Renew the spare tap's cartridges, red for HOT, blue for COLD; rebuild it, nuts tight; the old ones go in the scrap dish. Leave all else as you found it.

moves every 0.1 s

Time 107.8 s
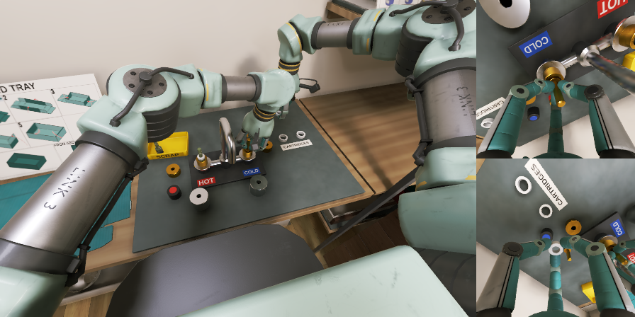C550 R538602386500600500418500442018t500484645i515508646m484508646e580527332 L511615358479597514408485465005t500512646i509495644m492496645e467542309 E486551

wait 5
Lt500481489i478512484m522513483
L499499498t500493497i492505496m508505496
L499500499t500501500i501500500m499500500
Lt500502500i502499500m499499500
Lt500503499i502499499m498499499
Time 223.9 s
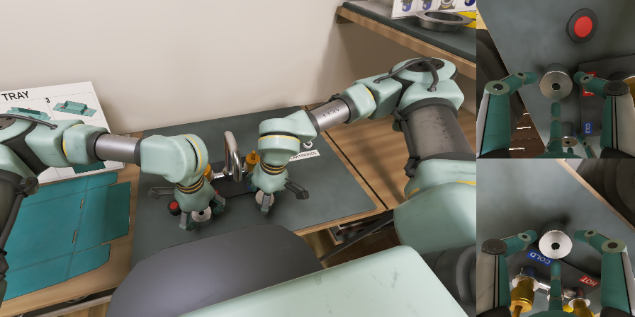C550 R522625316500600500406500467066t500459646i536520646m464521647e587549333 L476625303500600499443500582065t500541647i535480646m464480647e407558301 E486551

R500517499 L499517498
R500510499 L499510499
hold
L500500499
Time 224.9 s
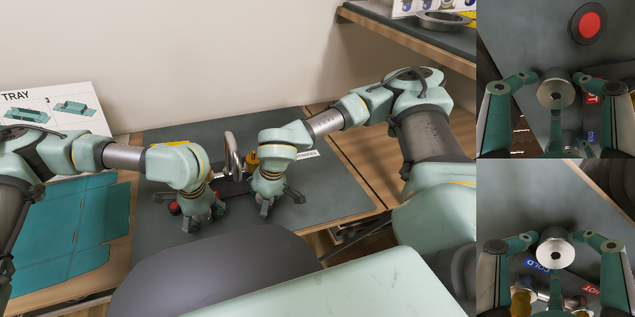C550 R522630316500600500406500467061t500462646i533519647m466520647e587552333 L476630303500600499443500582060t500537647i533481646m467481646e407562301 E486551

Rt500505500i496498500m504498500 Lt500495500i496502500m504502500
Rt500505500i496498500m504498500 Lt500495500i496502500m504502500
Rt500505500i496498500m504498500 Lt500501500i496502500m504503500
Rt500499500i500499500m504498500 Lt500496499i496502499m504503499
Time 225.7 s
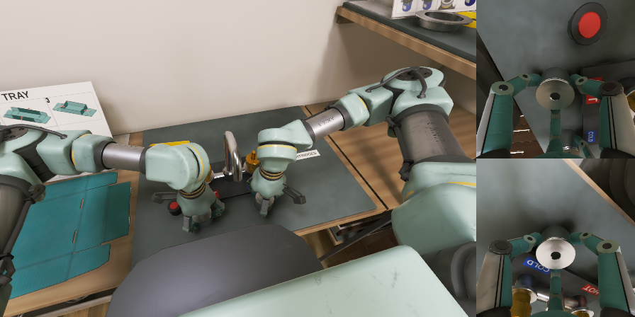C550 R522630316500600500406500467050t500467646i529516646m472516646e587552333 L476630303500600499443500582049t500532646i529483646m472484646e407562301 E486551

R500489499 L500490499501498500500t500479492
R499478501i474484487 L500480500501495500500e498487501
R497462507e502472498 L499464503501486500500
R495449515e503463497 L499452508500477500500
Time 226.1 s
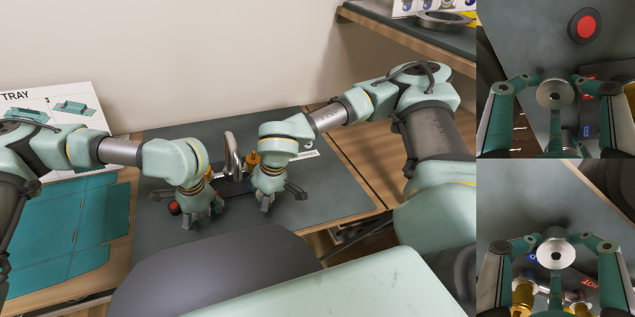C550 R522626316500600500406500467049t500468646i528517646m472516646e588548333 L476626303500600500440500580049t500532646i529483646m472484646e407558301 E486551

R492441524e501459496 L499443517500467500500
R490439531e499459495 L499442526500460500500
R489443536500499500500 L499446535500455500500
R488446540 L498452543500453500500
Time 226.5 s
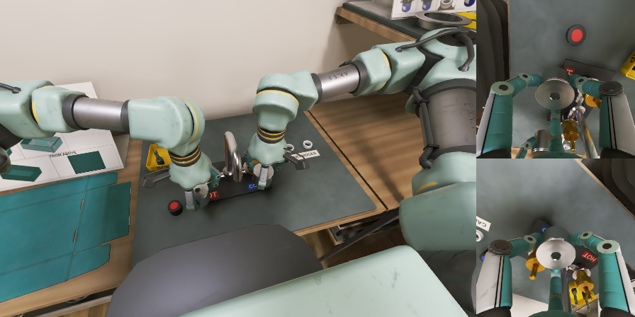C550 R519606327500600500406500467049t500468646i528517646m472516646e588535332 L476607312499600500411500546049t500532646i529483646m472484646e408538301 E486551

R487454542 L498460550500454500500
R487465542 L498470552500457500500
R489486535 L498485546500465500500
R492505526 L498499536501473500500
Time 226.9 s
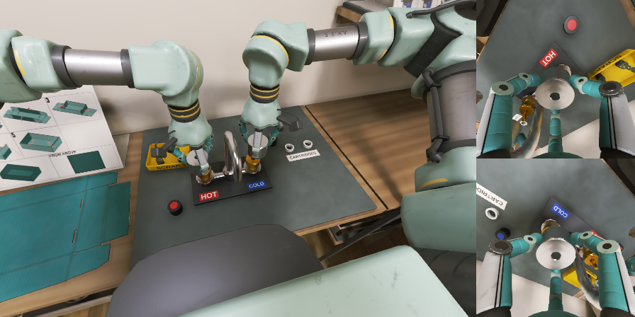C550 R515593341500600500406500466049t500468646i528517646m472516646e584527331 L475595329500600499400500496049t500532646i529483646m472484646e412526300 E486551

R495522514 L499514521501480500500
R497530506 L499524509501484500500
R499531500 L499527501501490500500
R500527498 L499523498
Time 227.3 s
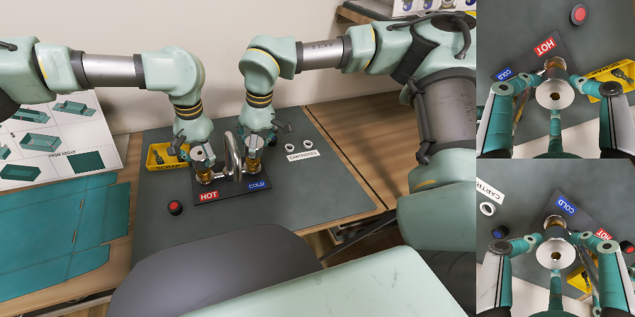C550 R514600344500600499406500466049t500468646i528517646m472516646e582532333 L475601334500600499403500477049t500532646i529483646m472484646e414530302 E486551

R500517498 L499515497
L500506498
hold
hold
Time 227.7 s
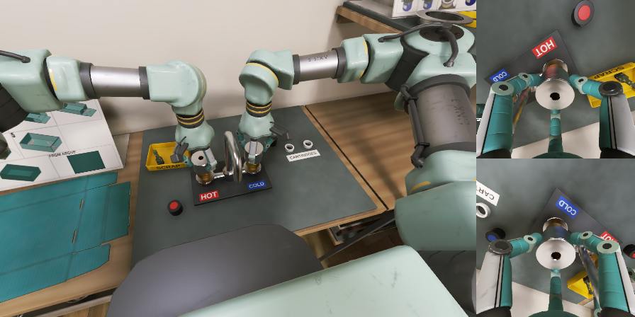C550 R514606345500600500406500466049t500468646i528517646m472516646e582535333 L475606334500600500403500475049t500532646i529483646m472484646e414532302 E486551

Li475517487
hold
R499500498i474483487 L499500499
R499502499 L499502499
R499504499 L499504499
R500505499 L499505499
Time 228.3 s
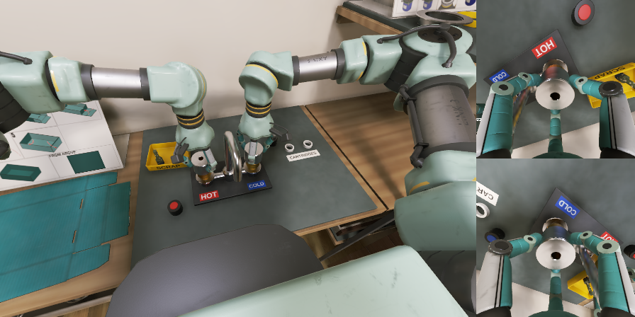C550 R514607345500600500406500466049t500468646i529516646m472516646e582536334 L475607334500600500403500475049t500532646i529483646m473484646e414533303 E486551

R500506498 L499506499
R500506498 L499506499
R499505499 L500506498
R499505499 L500506498
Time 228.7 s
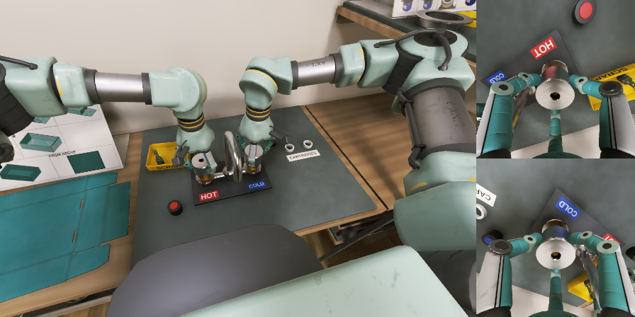C550 R514609344500600500406500466049t500468646i529516646m472516646e582537334 L475609334500600500403500475049t500532646i529483646m473484646e414535303 E486551

R499505499 L500506498
R500506498 L499506499
R500506498 L499505499
R500505498 L499505499
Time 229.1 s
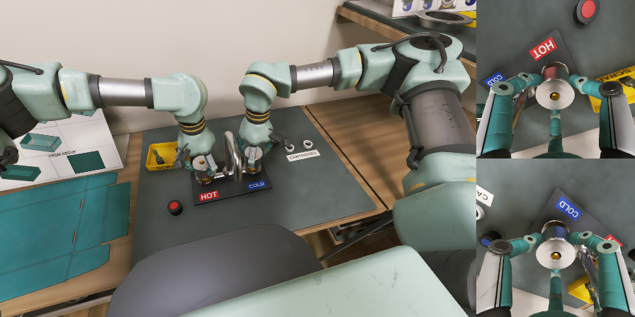C550 R514612345500600500406500466049t500468646i529516646m472516646e582539334 L475612334500600500403500475049t500532646i529483646m473484646e414537303 E486551

R500505499 L499505498
R499505499 L500506498
R499506499 L500506498
R499506498 L500506499
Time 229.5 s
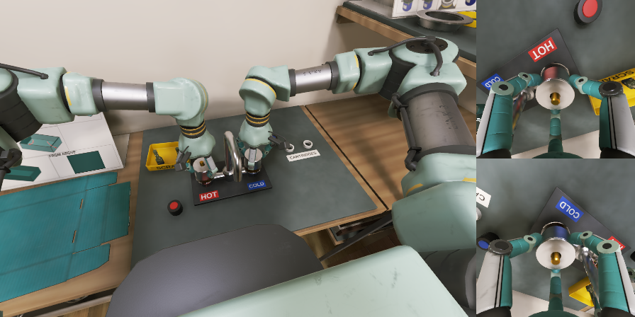C550 R514614345500600500406500466049t500468646i529516646m472516646e582540334 L475614334500600500403500475049t500532646i529483646m473484646e414538303 E486551

R500506498 L499505499
R500505498 L499505499
R500505498 L499505498
R499505498 L499505498
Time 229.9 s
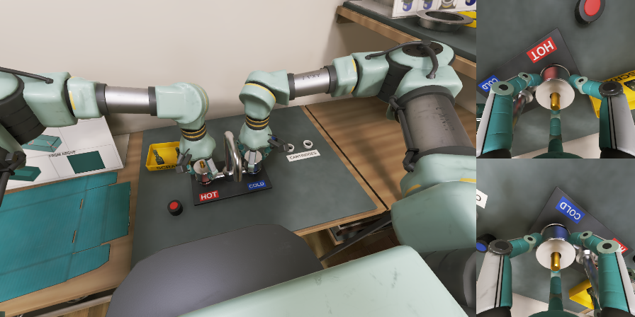C550 R514616345500600500406500466049t500468646i529516646m472516646e582542335 L475616334500600500403500475049t500532646i529483646m473484646e414540304 E486551

R499504498 L500504498
R499502499
hold
hold
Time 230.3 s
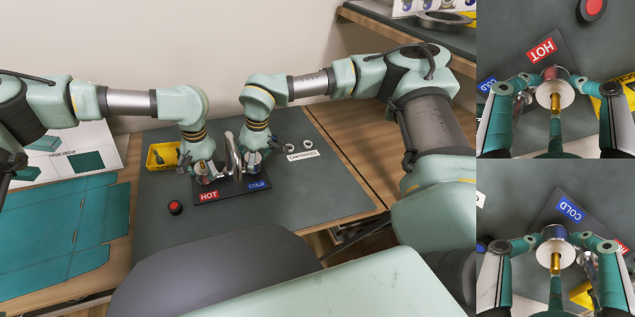C550 R514618345500600500406500466049t500468646i529516646m472516646e581543335 L475618334500600500403500475049t500532646i529483646m472484646e414541304 E486551

hold
R500499499
hold
hold
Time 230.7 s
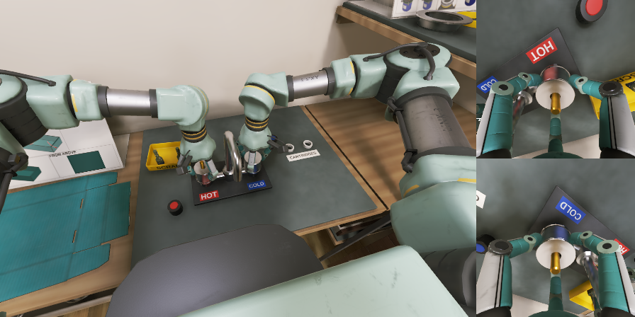C550 R514618345500600500406500466049t500468646i529516646m472516646e581543335 L475618334500600500403500475049t500532646i529483645m472484646e414541304 E486551

hold
hold
Ri475482487m525484488
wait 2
Rt500515495i481488492m518488492 L499501498t500485495i482512493m518511492
Rt500505499i494496499m505496499 Lt500496499i494504499m506504499
R500501498t500499500i501500500m499500500 Lt500501500i501500500m499500500
Rt500498500i502501500m498501500 Lt500502500i502499500m498499500
Rt500497500i503502500m498502500 L500501499t500503500i503498500m498498500
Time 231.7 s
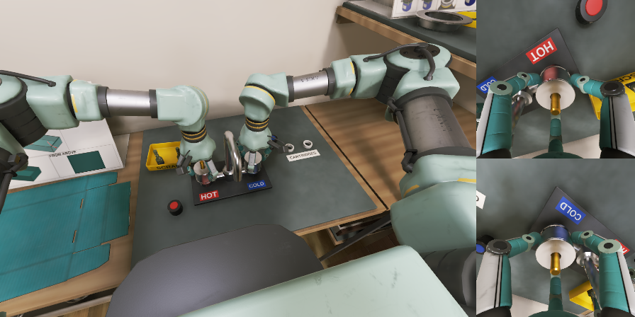C550 R514618345500600500406500466054t500465646i531517646m470517646e581543335 L475618334500600500403500475053t500535646i531483646m471483646e414541304 E486551

Rt500496500i503502500m496503500 L500500499t500504500i503498500m496497500
Rt500496500i503502500m496503500 Lt500504500i503498500m496497500
hold
Rm498501500 Lm498499500
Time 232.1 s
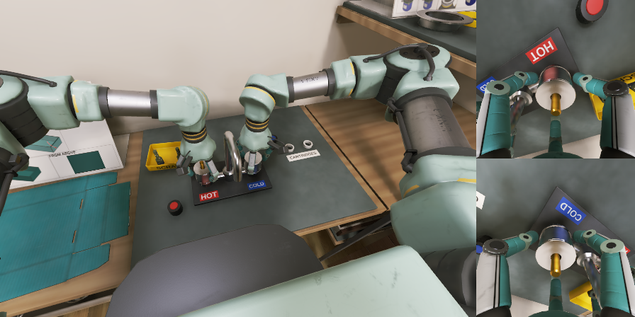C550 R514618345500600500406500466062t500461646i534519646m466520646e582543335 L475618334500600500403500475062t500539646i534481646m467480646e414541304 E486551

Rt500499500i501501500m499500500
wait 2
R499496499 L499497499
R499487499 L499490499
R499476499 L499480499
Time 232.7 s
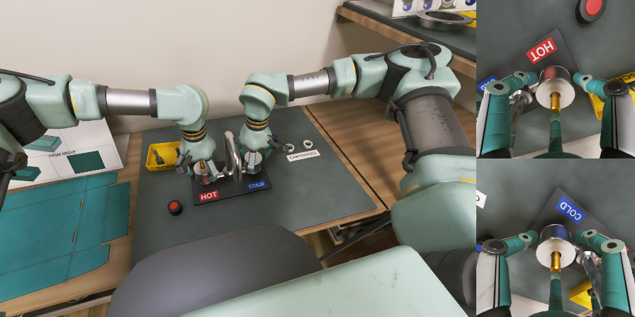C550 R514617345500600500406500466064t500460646i534520646m466520646e582542335 L475617334500600500403500475063t500539646i534480646m466480646e414541304 E486551

R500463498 L500467498
R500455499500501500500 L500460498
R503456504 L498460497
R507465512500502500500 L495466493
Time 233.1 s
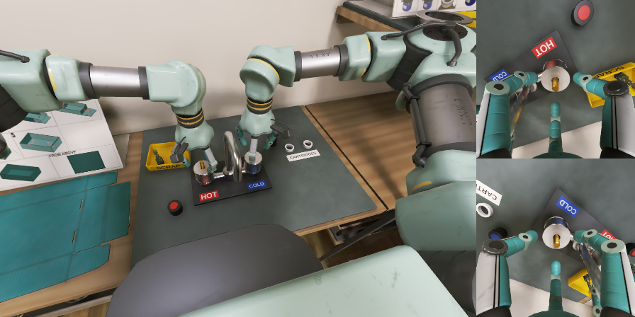C550 R514604345500600500406500467064t500460646i534520646m466520646e583535333 L475606334500600500403500475063t500539646i534480646m466480646e414532302 E486551

R516480528500502500500 L486477484
R524494543500503500500 L477488474
R531507553500503500500 L468503464
R533517556500503500500 L464514459
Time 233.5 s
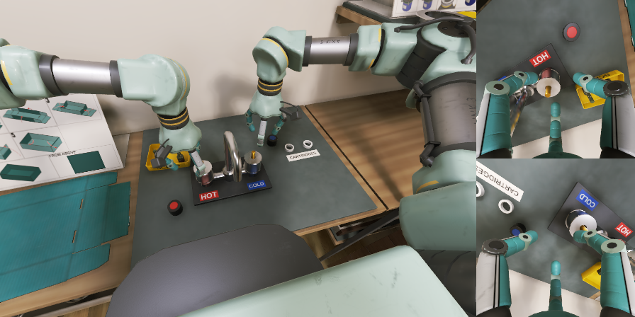C550 R522601360500600499405499470064t500460646i535520646m466520646e586533332 L467602326500600500403500475063t500539646i534480646m466480646e406527297 E486551

R533526555501503500500 L463526458
R531533552501503499500 L465535460
R528540547501503499500 L472542467
R523544539 L479544475
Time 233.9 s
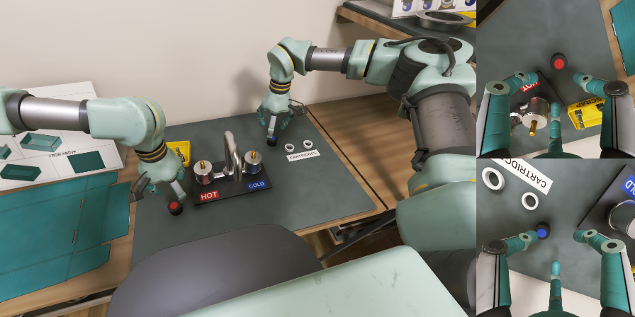C550 R533613378500600499404500473064t500460646i535520646m466520646e586540333 L456614313500600500403500475063t500539646i534480646m466480646e394534291 E486551

R516541525501502500500 L488539485
R509532513 L494529492
R504518504 L498516496
R501507500
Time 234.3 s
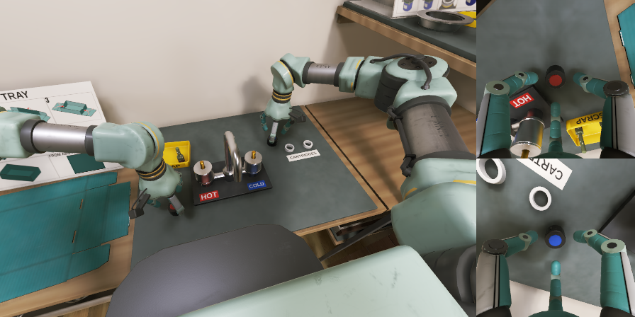C550 R536623383500600500403500474064t500460646i535520646m466520646e585547334 L454623310500600500403500475063t500539646i534480646m466480646e391543290 E486551

hold
hold
hold
R499500499m501500500 L500500499i500500501
R500504499t500505500i496498500m504498500 L500504499t500496501i497502501m504502501
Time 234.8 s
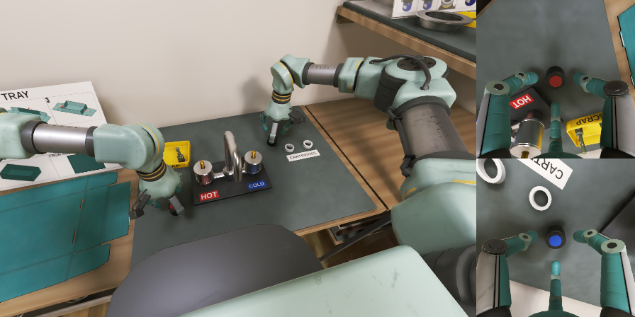C550 R536624383500600500403500475064t500460646i535520646m466520646e585548334 L454624310500600500403500475063t500539646i534480646m466480646e391543290 E486551

R500509498 L500510499m504502500
R500515498t500501500i498499500m502498500 L500516499t500498500i497502500m503502500
R499519498t500508498i489494497m511493497 L500520498t500491497i488507496m512507496e499521501
R499519499t500503499i496498499m504498499 L500519498t500499500i499501500m501501500e499522501
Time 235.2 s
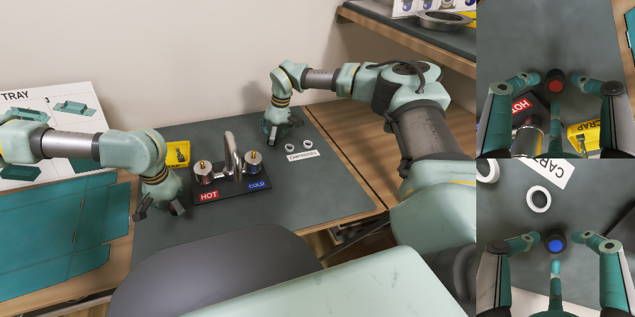C550 R536627383500600500403500475056t500464646i531518646m469518646e584551334 L454627310500600500403500475055t500536647i531482647m469482646e391547290 E486551

R499516498t500509498i490494497m510494497 L500515499
Rt500497502i504502502m495503502 L499509499
R500503498t500496502
hold
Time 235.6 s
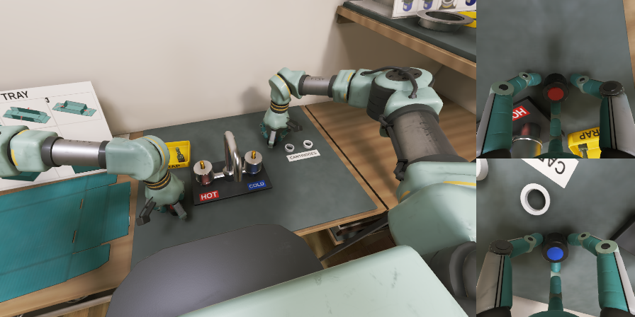C550 R536633383500600500403500475045t500469646i526515645m474515646e584553334 L454633310500600500403500475052t500535647i530483647m471483646e391551290 E486551

Rt500498500
L500499499
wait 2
Rt500504500i496498500m504498500 Lt500495500i496502500m503502500
Rt500505500i495497500m505497500 Li495502500m504502500
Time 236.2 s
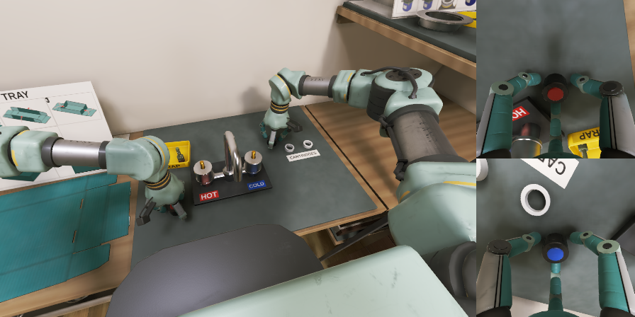C550 R536633383500600500403500475052t500466647i529517647m470517647e584553334 L454633310500600500403500475052t500534647i530483647m471483647e391552290 E486551

Rt500505500m505497500 Lt500494500i495502500m504502500
Rt500505500i495497500m505497500 Lt500494500i495502500m504502500
Rt500505500i495497500m505497500 Lt500494500i495503500m504502500
Rt500505500i495497500m505497500 Lt500494500m504502500
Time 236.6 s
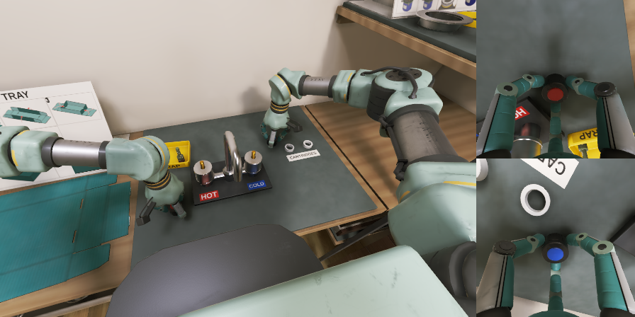C550 R536633383500600500403500475039t500473647i523513647m476514647e584553335 L454633310500600500403500475039t500526647i524486647m476486647e391552290 E486551

Rt500501500i498499500m505497500 Lt500500499i500501500m504502500
Rt500506498i492495497m508495497 Lt500498499i498502499m501501500
Rt500512495i484491492m515491492 Lt500492497i490507496m508505497
Rt500517492i478488488m521488488 Lt500485495i482510492m515509493
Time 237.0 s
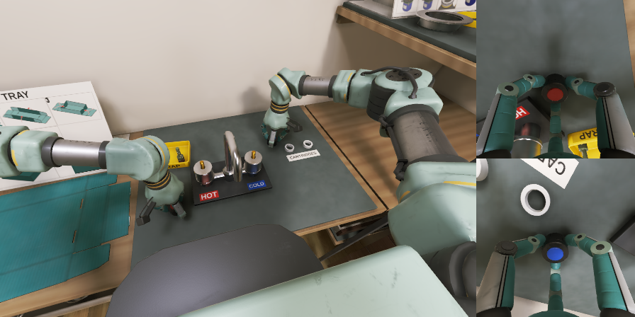C550 R536633383500600500403500475035t500474647i522512647m478512647e584553335 L454633310500600500403500475036t500525647i523486647m477487647e391552290 E486551

R499497499m520489489 L500498499i484509493m514508493
R499489498t500516493i480488489 L500491499t500488495
R498479495 L501481500i485510493
R493466486 L505467504
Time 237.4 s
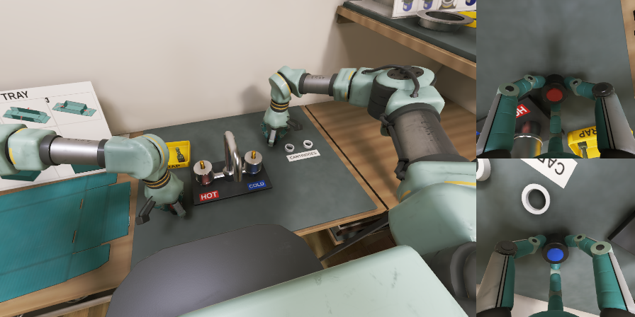C550 R536630383500600500403500475034t500475646i521512646m478512646e584552334 L454631310500600500403500475034t500524646i523486647m478487646e391550290 E486551

R487457476 L510456509
R481452466e504469497 L516449516
R477452460 L521447522
R475454455 L525449526
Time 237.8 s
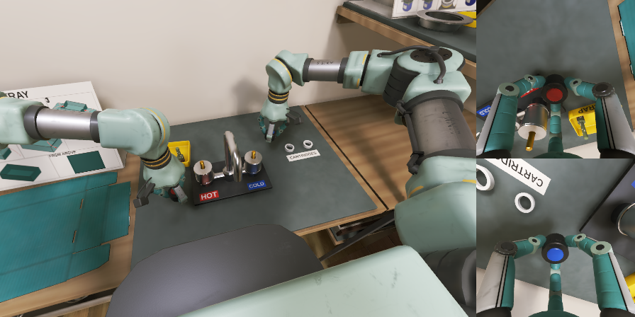C550 R530616374500600501403500475034t500475646i521512646m478512646e587542333 L459615315500600500403500475034t500524646i523486647m478487646e395537293 E486551

R473457452 L528452530
R472460451 L530456532
R471464450 L531462533
R472472451 L528474530
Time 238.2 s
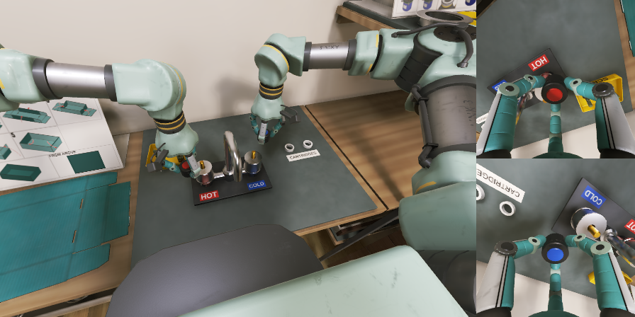C550 R521603358500600501403500475034t500475646i521512646m478512646e586534332 L468600326499600500403499475034t500524646i523486647m478487646e406527297 E486551

R475481455i481487490m521490489 L523487525
R481493466 L515500517
R488503478 L508509509
R493506489 L503509503
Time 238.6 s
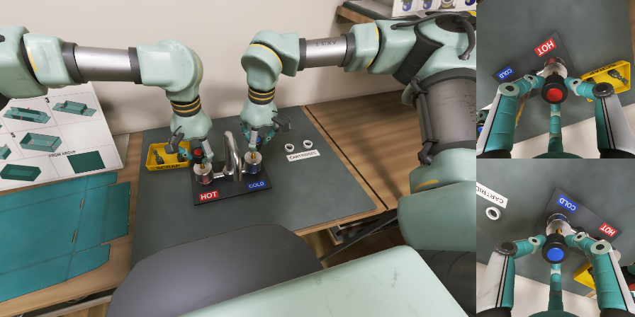C550 R514599346500600501403500475034t500475646i521512646m479512646e583532333 L475599334499600500403499475034t500524646i523486647m478487646e414526301 E486551

hold
L500501499
hold
hold
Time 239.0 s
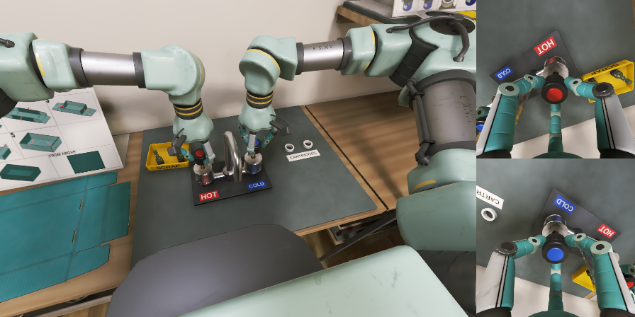C550 R514600345500600500403500475034t500475646i521512646m479512646e583532333 L475600334500600500403500475034t500524646i523486647m478487646e414528301 E486551

hold
R500500499 L499500499
R499502499 L499502499
R499504499 L498504499
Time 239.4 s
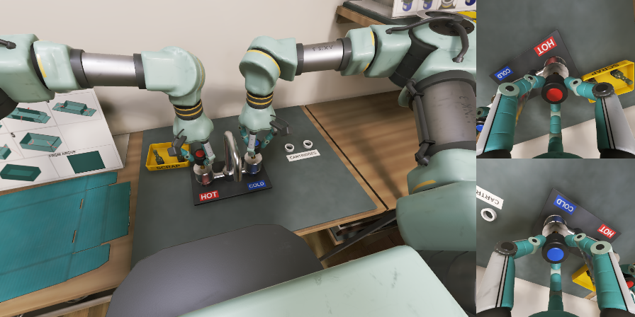C550 R514601345500600500403500475034t500475646i521512646m479512646e583533333 L475601334500600500403500475034t500524646i523486647m478487646e414528301 E486551

R499505499 L498505498i484510493m514506494
R499506499 L498505498
R500506498m519489490 L499505498
R500505498 L499505498
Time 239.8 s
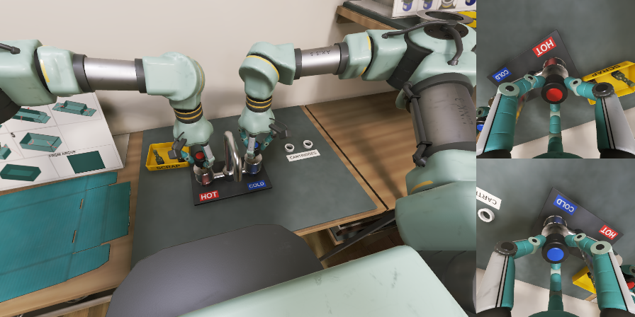C550 R514603345500600500403500475034t500475646i521512646m479512646e583534333 L475603334500600500403500475034t500524646i523487647m478487646e414529302 E486551

R500505498 L500506498
R499505499 L500506499
R499505499 L500506499
R499505499 L499505499
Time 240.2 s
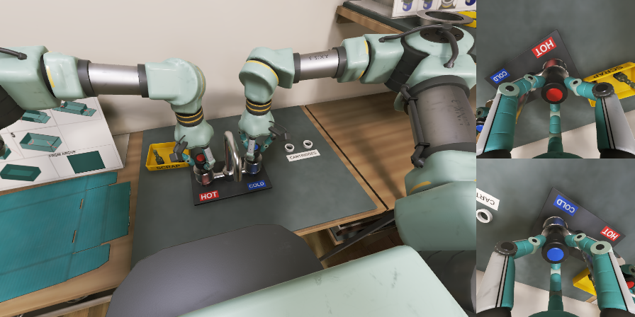C550 R514605345500600500403500475034t500475646i521512646m479512646e582536334 L475605334500600500403500475034t500524646i523487647m478487646e414531302 E486551

R500505498 L499505498
R500505498 L499505498
R500505498 L500506498
R499504499 L500505499
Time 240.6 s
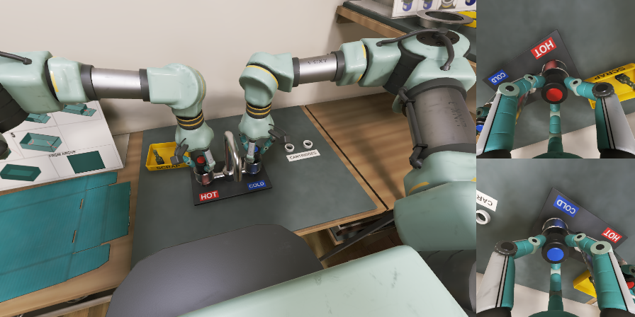C550 R514607345500600500403500475034t500475646i521512646m479512646e582537334 L475607334500600500403500475034t500524646i523487647m479487646e414533302 E486551

hold
hold
Lt500487495i481510491m515509493
Lt500486495i479511490m517510492
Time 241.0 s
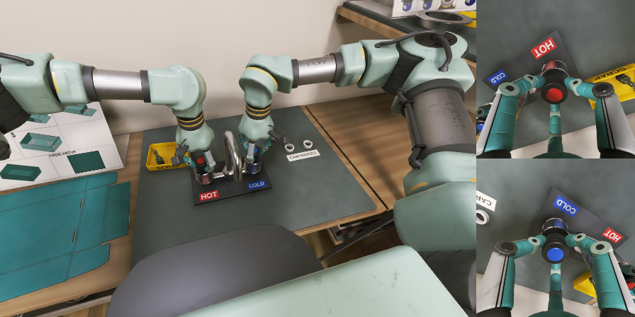C550 R514608345500600500403500475034t500475646i521512646m479512646e582538334 L475608334500600500403500475034t500524646i523487647m479487646e414533303 E486551

Lt500484493i477512488m519511490
L499499499
hold
Li478512489
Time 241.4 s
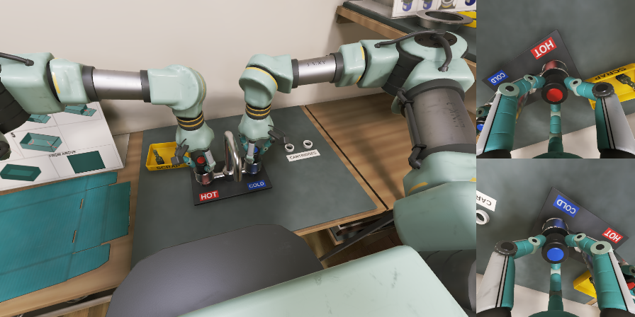C550 R514608345500600500403500475034t500475646i521512646m479512646e582538334 L475608334500600500403500475034t500524646i522486646m478488646e414533303 E486551

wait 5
Rt500515494i481488490 Lt500485494i479512489m519509491
Rt500507498i491494496m509495496 Lt500493498i490506496m509505497
Rt500499500i500500501m500500501 L500500498t500501500i500500501m500500501
Rt500499500i501501500m499501500 Lt500502500i501499500m499499500
Rt500498500i502501500m498501500 Lt500503500i502499500m498499500
